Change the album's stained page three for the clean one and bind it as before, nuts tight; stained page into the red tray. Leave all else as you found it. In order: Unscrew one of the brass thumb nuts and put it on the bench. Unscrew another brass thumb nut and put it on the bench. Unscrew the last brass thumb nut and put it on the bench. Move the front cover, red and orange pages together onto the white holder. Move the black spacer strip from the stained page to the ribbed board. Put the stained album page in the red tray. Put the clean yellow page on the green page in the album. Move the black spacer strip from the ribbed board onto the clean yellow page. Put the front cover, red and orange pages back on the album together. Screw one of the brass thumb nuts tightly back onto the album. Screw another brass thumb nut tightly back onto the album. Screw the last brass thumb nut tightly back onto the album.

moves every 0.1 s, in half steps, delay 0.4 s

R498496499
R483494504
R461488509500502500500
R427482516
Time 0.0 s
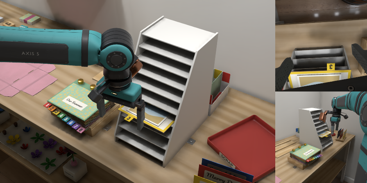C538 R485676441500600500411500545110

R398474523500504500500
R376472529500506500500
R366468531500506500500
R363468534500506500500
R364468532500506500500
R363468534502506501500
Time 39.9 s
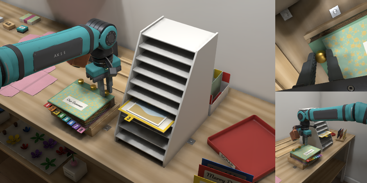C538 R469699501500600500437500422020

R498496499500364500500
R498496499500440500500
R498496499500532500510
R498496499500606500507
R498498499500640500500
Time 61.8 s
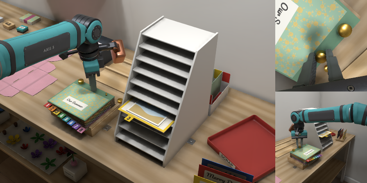C538 R457700510500600500456500590019

R499498497499348502500
R498498499499348502500
R498498499500348500500
R498498499500348500500
R498496499499348502500
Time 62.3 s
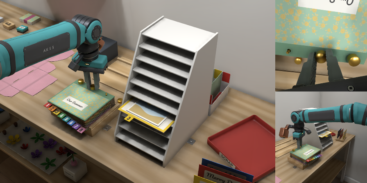C538 R457700510501600500401501517019

R498498499499348502500
R498498499499348502500
R498498499500348500500
R498498499500348500500
R499496497500348500500
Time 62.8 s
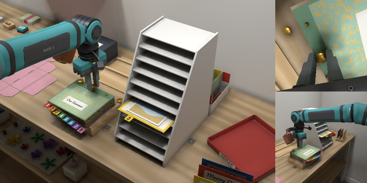C538 R457700510500600500436500423019

R499498497500348500500
R499498497500398500500
R499498497498488499500
R499498497498574499510
R498498499500628500507
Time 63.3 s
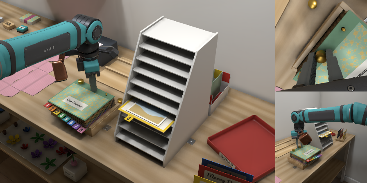C538 R457700510500600500534500406019

R498496499500646500500
R498496499500652500500
R498496499500652500500
R499498497500652500500
R499498497500652500500
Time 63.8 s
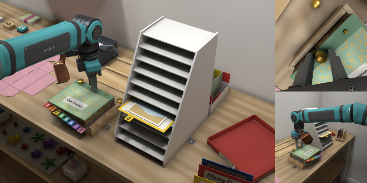C538 R457700510500600500523500403026

R499498497501652498500
R498498499501652498500
R498498499501652498500
R498496499500652500500
R498496499500652500500
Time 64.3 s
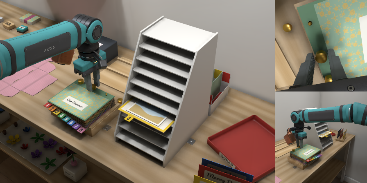C538 R457700510500600500427500431026

R498496499501652498500
R498498499501652498500
R497498497501652498500
R499498497501652498500
R499498497500652500500
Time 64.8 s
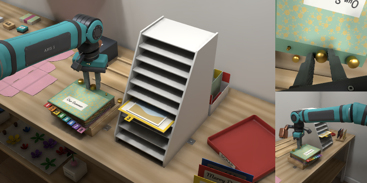C538 R457699510500600500404500528026

R498496499500652500500
R498496499500652500500
R498496499500652500500
R498498499498652499500
R498498499498652499500
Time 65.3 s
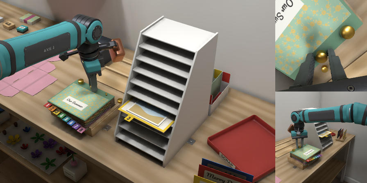C538 R457700510500600500476500597026

R498498499498652499500
R498498499500652500500
R498496499500626500500
R498496499500582500500
hold
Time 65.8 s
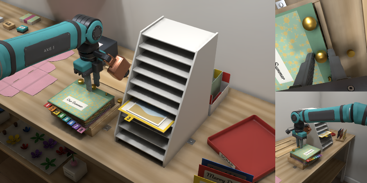C538 R457700510500600500579500561026

R499498497
hold
hold
R498498499500454500474
R498498499500406500500
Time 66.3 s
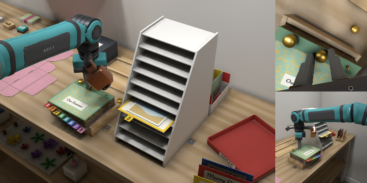C538 R457699510500600500600500509026

R498498499500366500500
R498496499500352500500
R498496499500350500500
R498496499500348500500
R498496499500348500500
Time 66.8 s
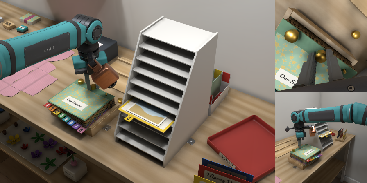C538 R457700510500600500594500535020

R498496499500348500500
R498498499500348500500
R496498498500348500500
R496498498500348500500
R497496497500348500500
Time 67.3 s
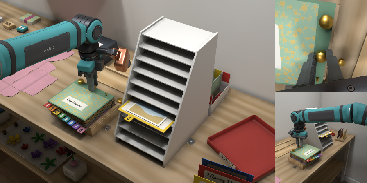C538 R457700510500600500517500599020

R499498497500348500500
R499498497499348502500
R499498497499348502500
R499496497500348500500
R499498497500348500500
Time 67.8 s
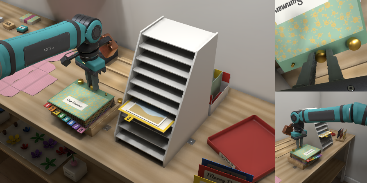C538 R457699510501600500423500564020

R499498497500348500500
R499498497499348502500
R501496498500348500500
R501498498500348500500
R501498498500348500500
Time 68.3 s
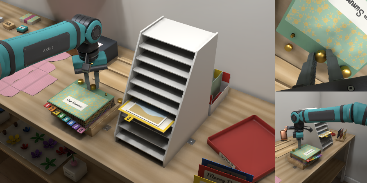C538 R457699510501600500406501466020

R498498499498348499500
R500498500500348500500
R500498500500348500500
R500498500500364500500
R498498499500440500500
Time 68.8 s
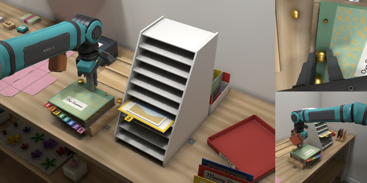C538 R457699510500600501482500402020

R498498499500532500510
R498498499500606500506
R498498499500640500500
R498496499500650500500
R499496497500652500500
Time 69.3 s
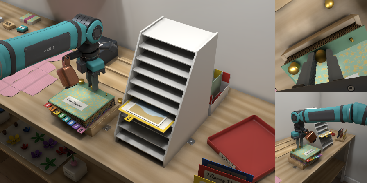C538 R457699510500600500560500420020

R499496497500652500500
R499498497500652500500
R498498499500652500500
R498498499500652500500
R498496499501652498500
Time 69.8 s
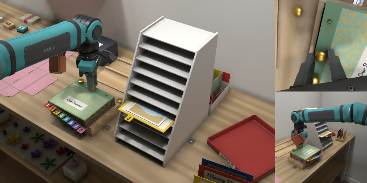C538 R457699510500600500472500404026

R498496499501652498500
R499496497501652498500
R498498499500652500500
R498498499500652500500
R498498499500652500500
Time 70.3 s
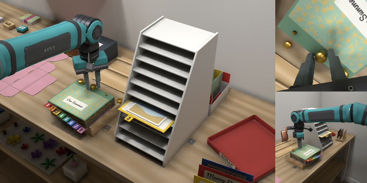C538 R457699510500600500401500487026

R498498499500652500500
R499496497501652498500
R499496497499652497500
R499496497498652499500
R498498499500652500500
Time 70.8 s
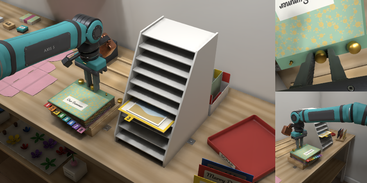C538 R457699510500600500439500579026

R498498499500652500500
R498498499500652500500
R498496499498652499500
R498498499500652500500
R498498499498644499500
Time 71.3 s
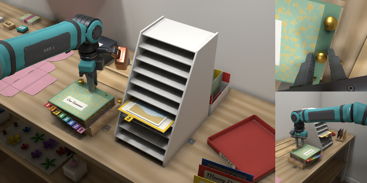C538 R457699510500600500538500593026

R498498499500604500500
R498496499500560500500
hold
hold
hold
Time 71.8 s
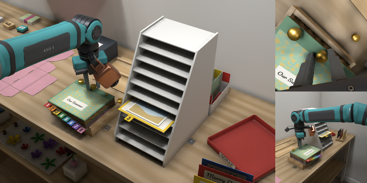C538 R457699510500600500597500526026

hold
R499498497500452500474
R499498497500406500500
R499498497500366500500
R499498497500352500500
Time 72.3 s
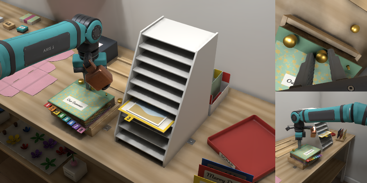C538 R457699510500600500600500509026

R499498497500350500500
R498498499500348500500
R498498499500348500500
R498498499500348500500
R500498500500348500500
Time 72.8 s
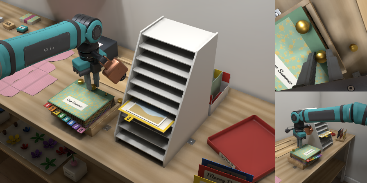C538 R457699510500600500572500570020

R500498500500348500500
R500498500500348500500
R499498497500348500500
R499498497500348500500
R499498497500348500500
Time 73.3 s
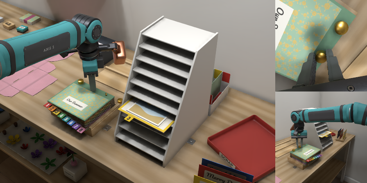C538 R457699510500600500476500597020

R499498497500348500500
R498498499500348500500
R498498499500348500500
R498498499500348500500
R498498499500348500500
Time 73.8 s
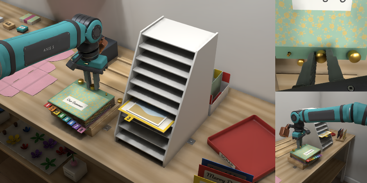C538 R457699510500600500404500528020

R498498499500348500500
R498498499500348500500
R499498497500348500500
R499498497500348500500
R499498497500348500500
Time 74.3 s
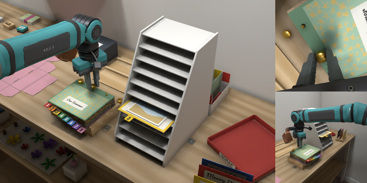C538 R457699510500600500428501431020

R499498497498348499500
R498498499498364499500
R498498499498440499500
R498498499500532500510
R499498497500606500506
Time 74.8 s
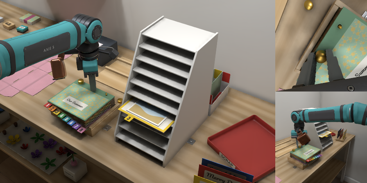C538 R457699510500600501524501403020

R499498497500640500500
R499496497500650500500
R498498499500652500500
R498498499500652500500
R498498499500652500500
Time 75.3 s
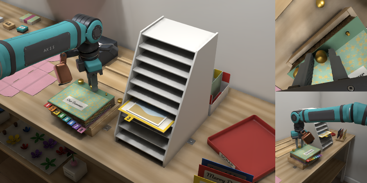C538 R457699510500600500523500403026

R498496499500652500500
R499496497500652500500
R499496497501652498500
R499498497501652498500
R498498499501652498500
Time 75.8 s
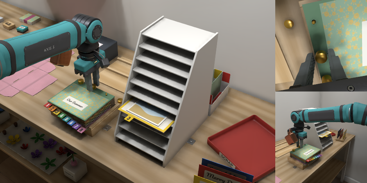C538 R457699510500600500428500431026

R498498499500652500500
R498498499500652500500
R498498499500652500500
R498496499501652498500
R498496499501652498500
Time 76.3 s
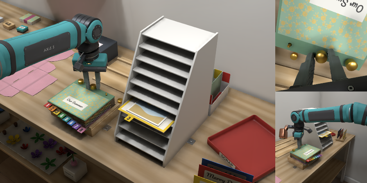C538 R457699510500600500404500528026

R499496497501652498500
R499498497500652500500
R499498497500652500500
R498498499498652499500
R498498499498652499500
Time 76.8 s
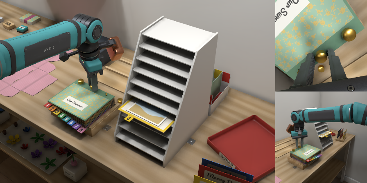C538 R457699510500600500476500597026

R498496499498652499500
R498496499500652500500
R498496499500652500500
R498498499500652500500
R498498499500644500500
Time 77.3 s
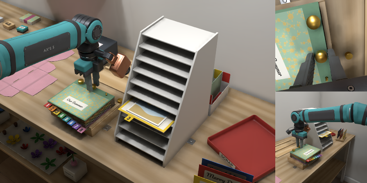C538 R457699510500600500565500576026

R498498499500604500500
R498498499500560500500
hold
hold
hold
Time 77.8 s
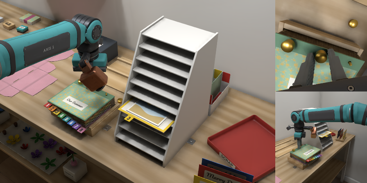C538 R457699510500600500597500477026

R499496497
hold
hold
R499496497
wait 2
R499496497500454500474
R498496499500406500500
R498496499500366500500
R498496499500352500500
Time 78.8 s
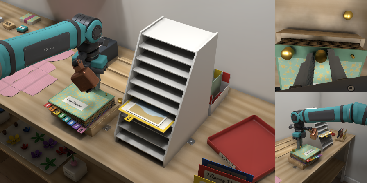C538 R457699510500600500595500468026

R498496499500350500500
R498496499500348500500
R496496498500348500500
R496496498500348500500
R496496498500348500500
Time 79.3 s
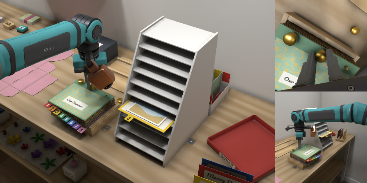C538 R457699510500600500597500525020

R499498497500348500500
R499498497500348500500
R499498497500348500500
R499496497500348500500
R497496497499348502500
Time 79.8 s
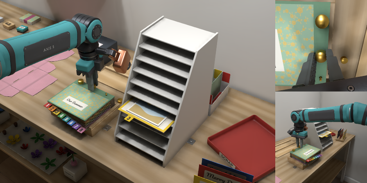C538 R457699510500600500527500596020

R497496497499348502500
R499496497499348502500
R499498497501348503500
R499496497502356501500
R499492497500394500500
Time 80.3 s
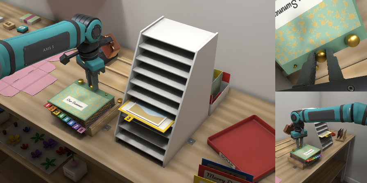C538 R457699510501600500430501572020

R499486497500440500500
R498484499
hold
R498494499
hold
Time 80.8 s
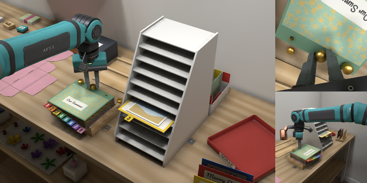C538 R457699510500600500403500476020

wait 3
R498498499
hold
hold
R505490509500508500500
R514482519500516500500
R524482535500528500500
R531490544500536500500
R536500548500542500500
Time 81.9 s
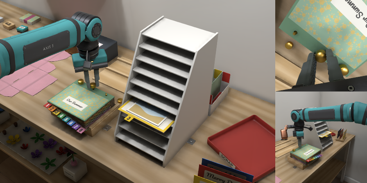C538 R457697510500600500404500471020

R536508548500546500500
R535524546501546498500
R530542541501546498500
R522574529501544498500
R512598518500540500500
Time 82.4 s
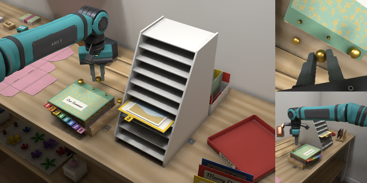C538 R463696519500600500400500495020

R504604506500532500500
R499592502500524500500
R498568499
R498548499
R499526497
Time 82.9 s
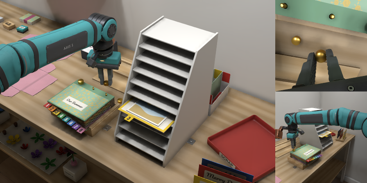C538 R467708524500600500403500522020

hold
hold
hold
hold
R498498499501500498511
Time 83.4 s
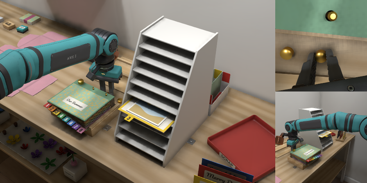C538 R468721525500600500405500530020

hold
R498498499
R498498499500500500500
R500484500
R498458499
R498422499
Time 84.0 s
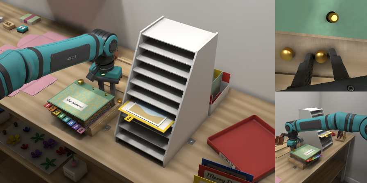C538 R468721525500600500405500530031

R498388499
R488374497500506500500
R471378492500518500500
R449404487500530500500
R432436481500542500500
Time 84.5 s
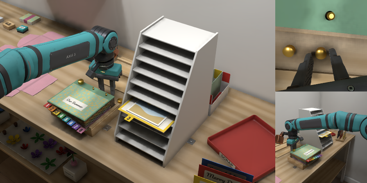C538 R468716525500600500405500530031

R421468481500548500500
R417488479500550500500
R422500479500550500500
R427510482500550500500
R443522486500544500500
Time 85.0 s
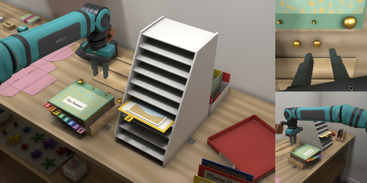C538 R462695523500600500409500542031

R465532491500536500500
R483530495500524500500
R494522498
hold
hold
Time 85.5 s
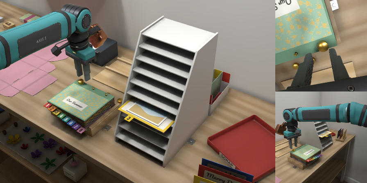C538 R447696520500600500429500570031

hold
R499496497500454500469
R499496497500406500500
R499496497500366500500
R499496497500352500500
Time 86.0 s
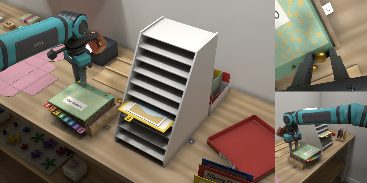C538 R445700519500600500437500577031

R501496498500348500500
R501496498500348500500
R501496498500348500500
R501496498500348500500
R498496499500348500500
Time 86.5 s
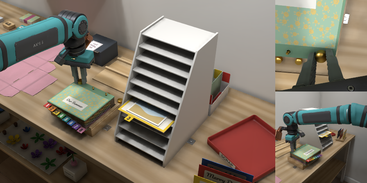C538 R445700519501600500400501510020

R498496499500348500500
R498498499500348500500
R498498499500348500500
R499496497500348500500
R501496498498348499500
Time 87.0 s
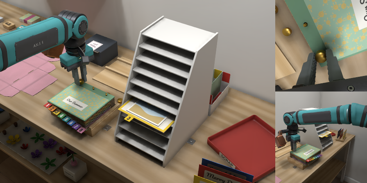C538 R445700519500600500433501425020

R500496500498348499500
R500498500498364499500
R498498499500440500500
R498498499500532500510
R498498499500606500506
